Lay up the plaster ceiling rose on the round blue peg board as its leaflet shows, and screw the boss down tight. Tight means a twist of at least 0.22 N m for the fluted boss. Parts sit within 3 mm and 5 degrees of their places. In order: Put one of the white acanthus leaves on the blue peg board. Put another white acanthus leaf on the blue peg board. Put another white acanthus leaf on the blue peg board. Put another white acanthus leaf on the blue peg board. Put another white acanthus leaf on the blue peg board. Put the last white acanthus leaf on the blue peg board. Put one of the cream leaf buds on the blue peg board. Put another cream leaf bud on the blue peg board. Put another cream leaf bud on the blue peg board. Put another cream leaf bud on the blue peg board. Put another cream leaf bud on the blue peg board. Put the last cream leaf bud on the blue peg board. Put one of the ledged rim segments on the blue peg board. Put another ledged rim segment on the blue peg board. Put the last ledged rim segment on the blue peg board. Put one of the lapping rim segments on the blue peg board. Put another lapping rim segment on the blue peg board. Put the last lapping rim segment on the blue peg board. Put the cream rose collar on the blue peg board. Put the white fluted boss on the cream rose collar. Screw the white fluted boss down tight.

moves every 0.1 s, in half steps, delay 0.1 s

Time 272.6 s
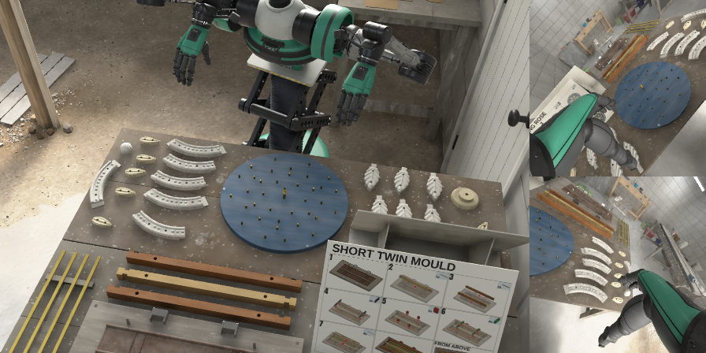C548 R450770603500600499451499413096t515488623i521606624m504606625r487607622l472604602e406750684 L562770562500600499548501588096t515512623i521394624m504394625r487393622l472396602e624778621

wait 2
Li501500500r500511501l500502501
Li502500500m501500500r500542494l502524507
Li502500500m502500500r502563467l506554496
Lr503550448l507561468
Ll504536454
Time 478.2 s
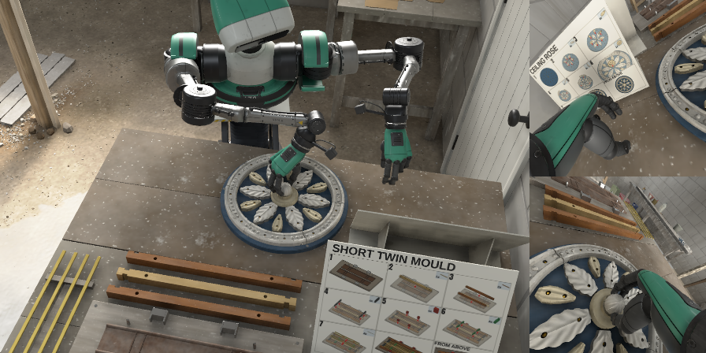C548 R518816525501600500415501448028t508525623i526567625m506569625r490543556l478542551e456761553 L590804531499600500495500600049t515486625i524421625m506421625r490460566l479460559e618774633

Rt500499500i500501500m499501500
Rt500499500i500502500m499502500
Rt500498500i500502500m500503500
Rt503491500i499508500m500508500r500498503l500499503
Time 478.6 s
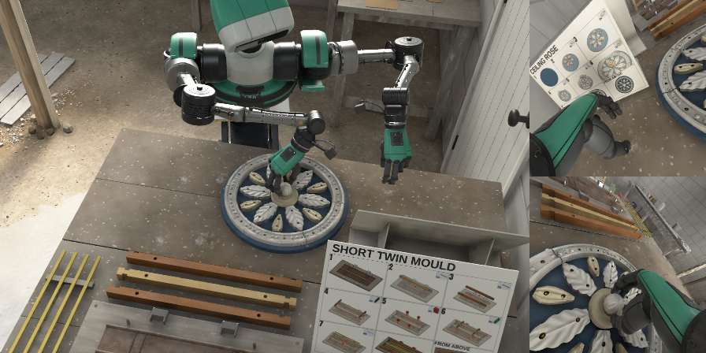C548 R517816525501600500414501449033t507523623i527570625m506571625r490543556l478542551e456761553 L590804531500600500495500600049t515486625i524421625m506421625r490460566l479460559e618774633

Rt505492501i498510500r500497504
Rt506494501i498506500m500504500r500498506l501498506
Ri498502500
Rt503500500l500500503
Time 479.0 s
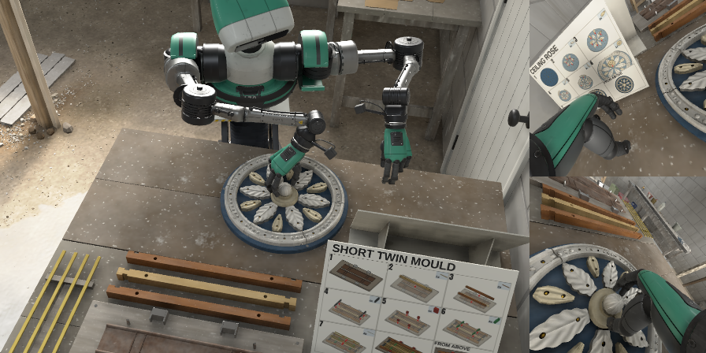C548 R517816525501600500414501448049t512515624i525579625m506578626r490540561l479540556e456761553 L590804531500600500495500600049t515486625i524421625m506421625r490460566l479460559e618774633

Rr500500502l500500502
R498500499500488500500r500500502l500500502
R498500499500468500500r500500502e478486497
R498498499500444500500r500500502
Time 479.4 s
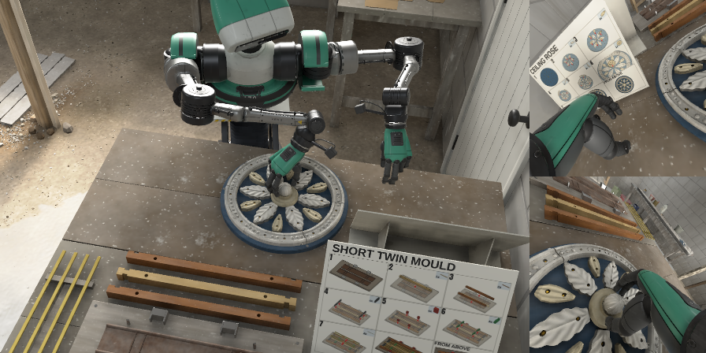C548 R517816525501600500417501444048t514515624i524579625m506578626r490540564l478540559e455761553 L590804531500600500495500600049t515486625i524421625m506421625r490460566l479460559e618774633

R499498502500420500500
R499498502500406500500e421480490
R497498500500400500500
R497498500500408500500e416488497
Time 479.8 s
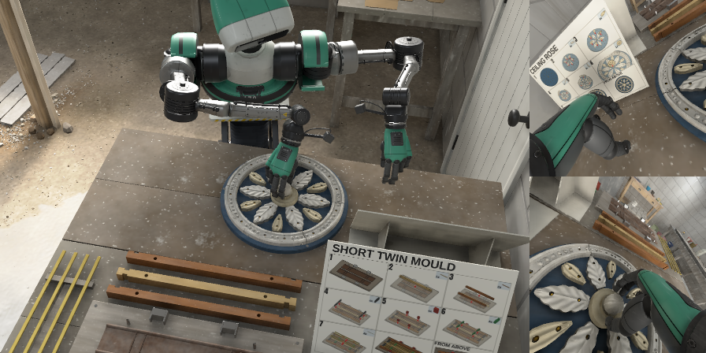C548 R517816525500600500468500405048t514515624i524579625m506578626r490540566l479540559e440757551 L590804531499600500495500600049t515486625i524421625m506421625r490460566l479460559e618774633

R499498502498420499500
R499498502500444497500
R499502502501472498500
R501500498
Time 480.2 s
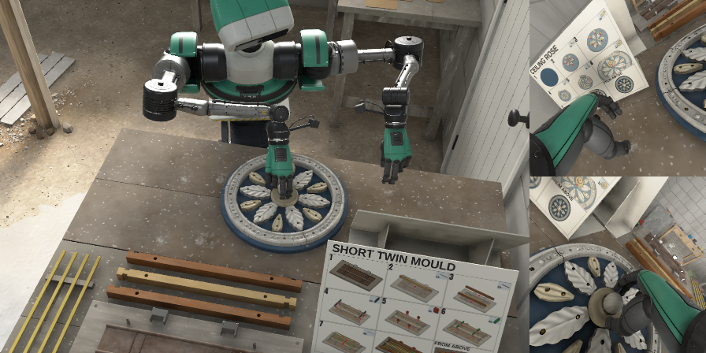C548 R517815525501600499508499400048t514515624i524579625m506578626r490540566l479540559e430757551 L590804531500600500495500600049t515486625i524421625m506421625r490460566l479460559e618774633

hold
Rt501505500i500495500m500495500
R499498502500500500500
Ri500495500m500495500
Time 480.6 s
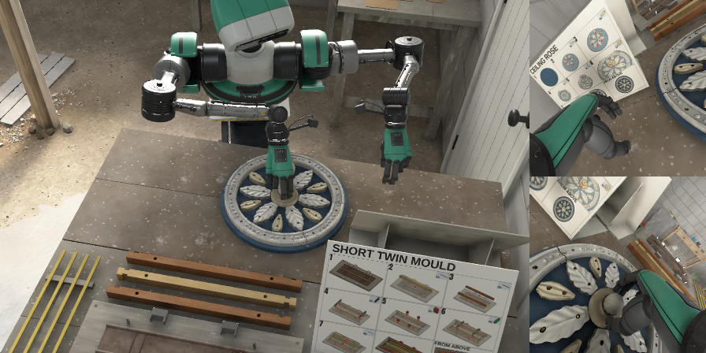C548 R517816525501600500509499400043t515517624i524576625m506576626r490540566l479540559e429757551 L590804531500600500495500600049t515486625i524421625m506421625r490460566l479460559e618774633

Rt500504500i500495500m500495500
Rt500504500i500495500m500495500
Rt500504500i500498500m500495500
Rt500504500i500501500m500499500
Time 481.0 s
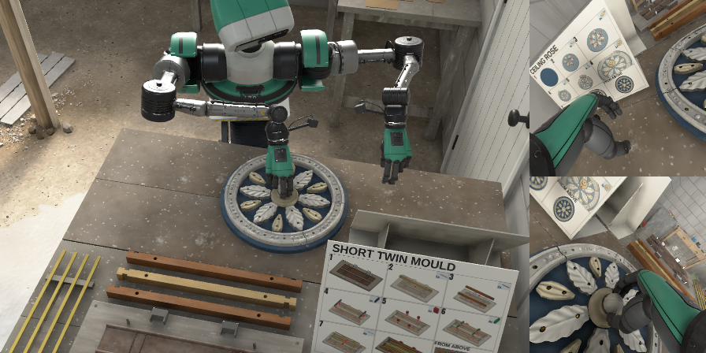C548 R517816525501600500509499400033t515522624i524571626m506570626r490540566l479540559e429757551 L590804531500600500495500600049t515486625i524421625m506421625r490460566l479460559e618774633

Rt500501500i500498500m500499500
Rt501511497i499492498m500493497r500500499l500500499
Rt502522493i498487497m500487495r500500497l500500497
Rt503530489i498484495m500484493l501500497
Rt503529490r500500497
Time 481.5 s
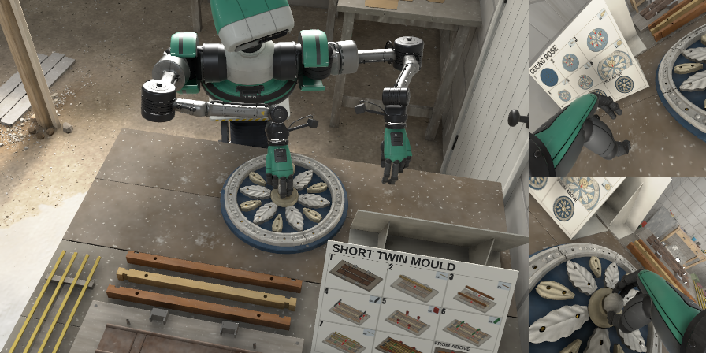C548 R517816525501600500509500400029t515525624i524570625m506568625r490540564l478540557e429757551 L590804531500600500495500600049t515486625i524421625m506421625r490460566l479460559e618774633

Ri498484496m499484494r500500497l501501498
Rl500500498
Rm499485494r500500497l500500498
Rr500500497l500500498
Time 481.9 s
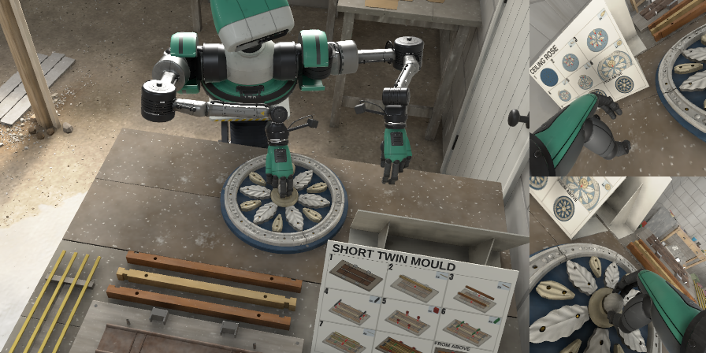C548 R517816525501600500509500400028t515525624i523569625m506568625r490540560l479540554e429757551 L590804531500600500495500600049t515486625i524421625m506421625r490460566l479460559e618774633

hold
Rr500501498l500501498
hold
hold
Rr499501499l500501499
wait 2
R500496500500516500500r500501499
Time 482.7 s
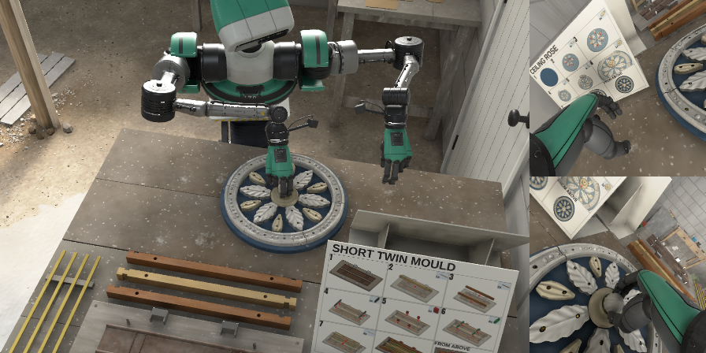C548 R517816525501600500509500400028t515525624i523569625m506568625r490541557l478542551e429757551 L590804531500600500495500600049t515486625i524421625m506421625r490460566l479460559e618774633

R500496500500534500500
R500496500500560500500e553494501
R500496500500578500500
R499496502499588502500t510529490i498486496m500484494r500501500
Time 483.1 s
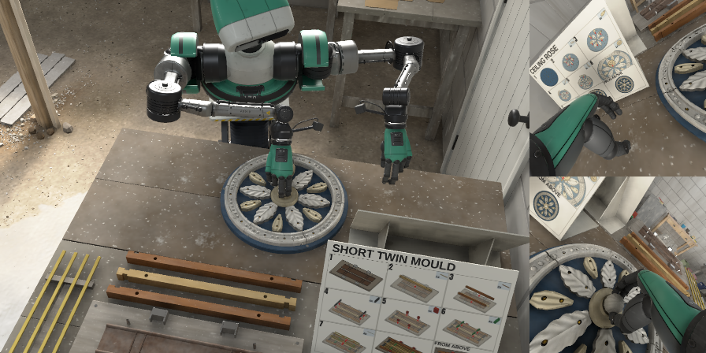C548 R518816525502600500488500401028t510526624i524568625m506568625r490542556l478542551e434757551 L590804531500600500495500600049t515486625i524421625m506421625r490460566l479460559e618774634

R497496500499588502500t515529490e577506508
R496496502500582503500t520529490i497488496m499482493
R495496504502574501500
R495496504502560501500t524530490m497480492
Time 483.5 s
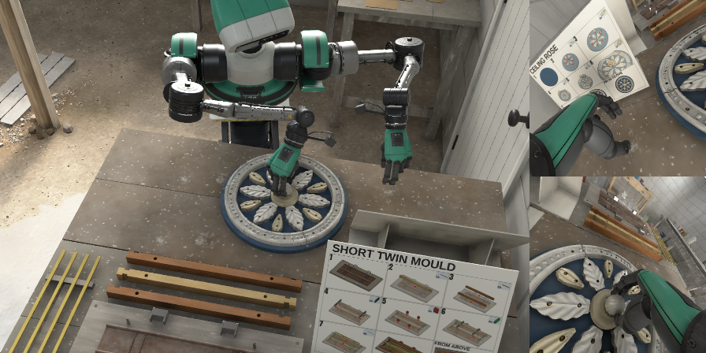C548 R518816524502600499436500423026t502527622i526565625m508570626r490543556l478542551e449758552 L591804531500600500495500600049t515486625i524421625m506421625r490460566l479460559e618774633

R493496507502546501500t524529490
R493496507502528501500t526530489
R494496505500516500500
Rt523530488i495485495m499484493
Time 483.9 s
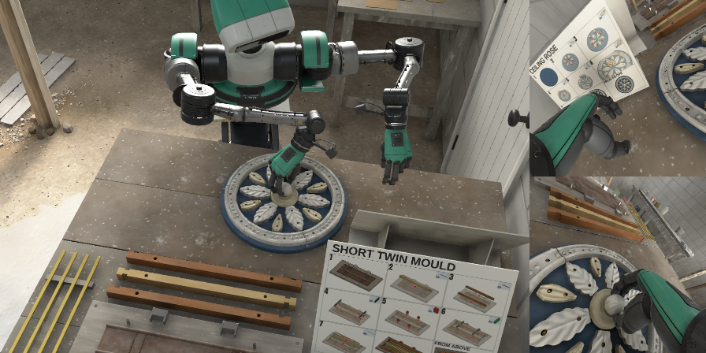C548 R517816525501600500416501446025t508527623i526568625m506566625r490543556l478542551e455761553 L590804531500600500495500600049t515486625i524421625m506421625r490460566l479460559e618774633

Rt521530489m499487494
hold
R502496497500514500500e513492506
R502496497500538500500e531484515
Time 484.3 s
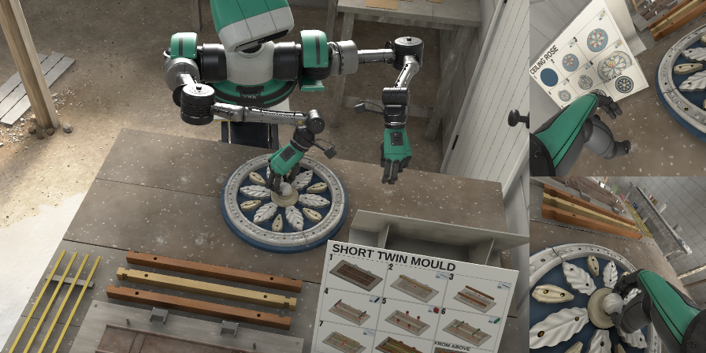C548 R517816525501600500415501447025t508527623i525568625m505566625r490543556l478542551e455761553 L590804531500600500495500600049t515486625i524421625m506421625r490460566l479460559e618774633

R502496497499556502500e544482521
R503496495497564500500e549480525
R505496493498552499500i496482494m500489496
Rt510525491i498484496m501492497
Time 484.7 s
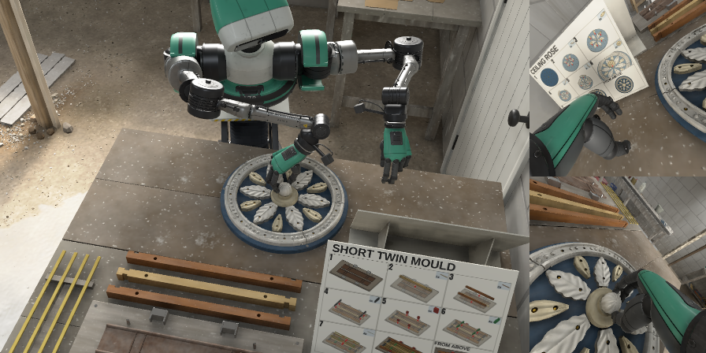C548 R517816527500600500402500480020t508530623i523570625m505562623r490543556l478542551e463758557 L590804531500600500495500600049t515486625i524421625m506421625r490460566l479460559e618774633

R503496485498510499500
R503496485498504499500
hold
Rt509517495i499488497m500494498
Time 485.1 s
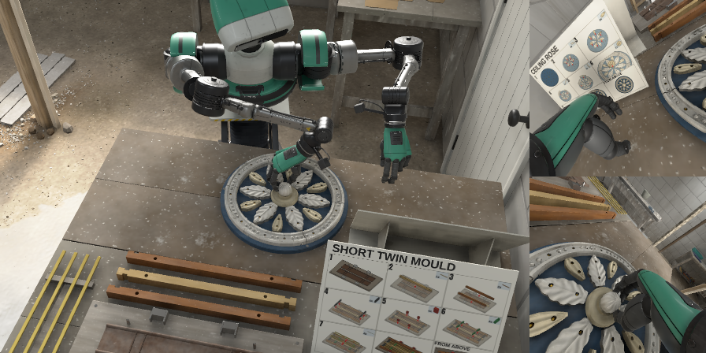C548 R517816527500600500401500487018t506532622i523569626m505562623r490543556l478542551e464758557 L590804531500600500495500600049t515486625i524421625m506421625r490460566l479460559e618774633

Rt503506499i500496499m500498499
Rt500499500i500501500m500501500
R502496487t501499500
Rt502498500i500501500m500501500
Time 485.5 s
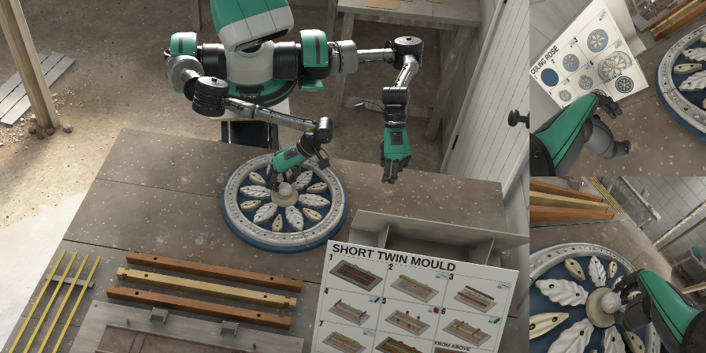C548 R517816526501600500401501488022t503531622i523572626m505564624r490543556l478542551e464758557 L590804531500600500495500600049t515486625i524421625m506421625r490460566l479460559e618774633

Rt503498500i500501500m500500499
Rt505493501i500505500m501504500r500499501l500499501
Rt510486501i500510499m501512500r500500503l500500503
Rt512485501i500508499m502513500r500499504l501498505
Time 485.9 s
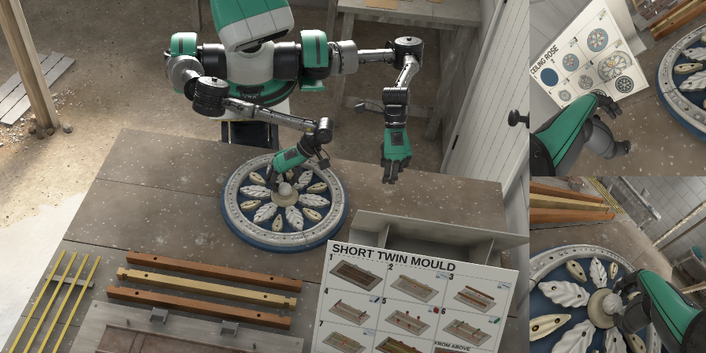C548 R518815525501600499401501488033t506524623i524575626m505569624r490542557l478541552e464758557 L590804531500600500495500600049t515486625i524421625m506421625r490460566l479460559e618774633

Rt508491501i500502499m502511500l500499503
Rt503498501i500498500m501502501r500497504l501498505
Rt500502501r500498504
R500500500500496500500
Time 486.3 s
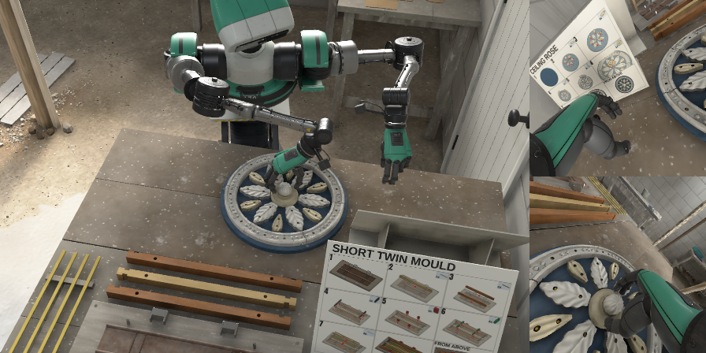C548 R518815525501600499401501487051t515513624i524579625m507580625r490540562l479539557e464758557 L590804531500600500495500600049t515486625i524421625m506421625r490460566l479460559e618774633

R498500499500480500500r500500502
R498500499500458500500r500500502l500500501e470504486
R498498499500432500500
R499500502500414500500e441508475
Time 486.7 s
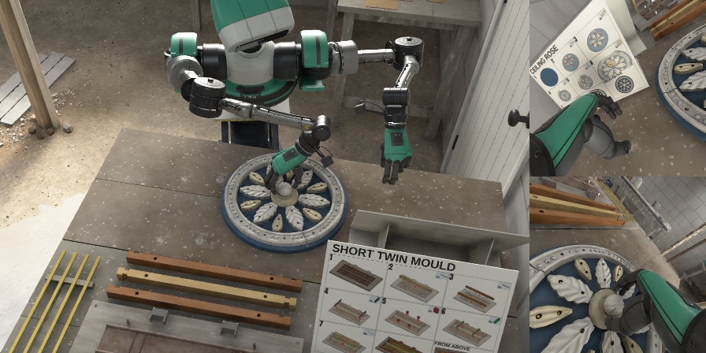C548 R518816525501600500405501468049t515515624i524579625m507579625r490540565l479539559e462758556 L590804531499600500495500600049t515486625i524421625m506421625r490460566l479460559e618774633

R499498502500406500500
R499500502500406500500e429482486
R500498500498416499500
R500498500498432499500e443480497
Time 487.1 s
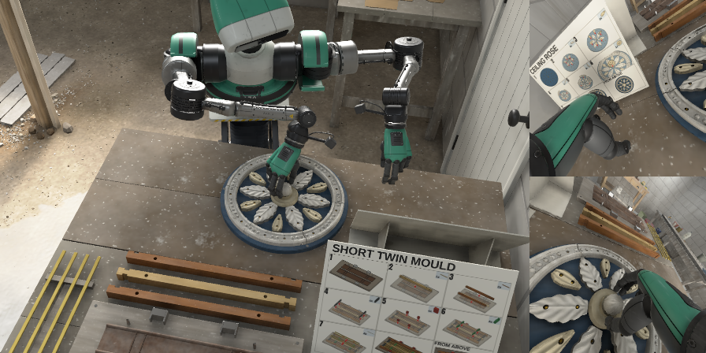C548 R517815525501600499443500418049t515515624i524579625m507579625r490540566l479539560e449757552 L590804531499600500495500600049t515486625i524421625m506421625r490460566l479460559e618774633

R500498500500460500500
R499498502
hold
Rt500503500i500497500m500497500
